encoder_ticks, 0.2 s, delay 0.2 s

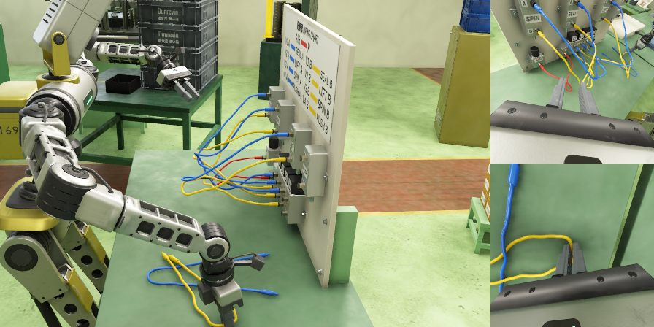R joints 83 71 -110 82 -87 53 -11, 452 -454 14, 17 6 -98, 36 -93 0, 5. L joints 76 110 -75 122 -43 43 -52, 379 339 281, 61 -60 -52, -71 -71 -1, 25. Torso joints 414. Base. Camera 383 -1331 758, 10 91 -39, 99 -9 3
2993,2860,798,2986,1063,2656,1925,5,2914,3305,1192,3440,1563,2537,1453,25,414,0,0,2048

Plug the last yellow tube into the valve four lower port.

2962,2865,845,2988,1050,2672,1925,0,2915,3304,1200,3440,1562,2541,1460,25,411,0,0,2048
